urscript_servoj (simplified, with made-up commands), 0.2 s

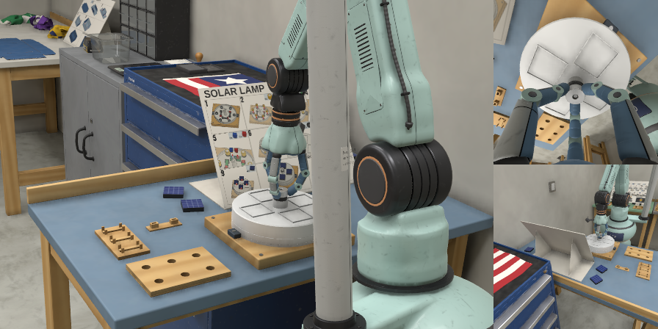R joints 13 9 127 4 36 168, 340 -79 112, -1 1 -100, -100 5 1, 23, tips 0 -19 147, 16 10 146, -18 9 146. Torso joints 256. Base. Camera -664 842 655, 73 -60 -34, -62 -78 4
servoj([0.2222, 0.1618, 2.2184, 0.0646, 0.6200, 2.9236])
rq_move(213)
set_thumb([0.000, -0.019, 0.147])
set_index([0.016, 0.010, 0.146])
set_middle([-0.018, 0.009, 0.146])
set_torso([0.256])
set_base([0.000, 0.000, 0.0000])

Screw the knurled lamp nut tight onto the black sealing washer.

servoj([0.2217, 0.1595, 2.2178, 0.0628, 0.6225, 2.9278])
rq_move(221)
set_thumb([0.000, -0.020, 0.147])
set_index([0.017, 0.010, 0.146])
set_middle([-0.019, 0.010, 0.147])
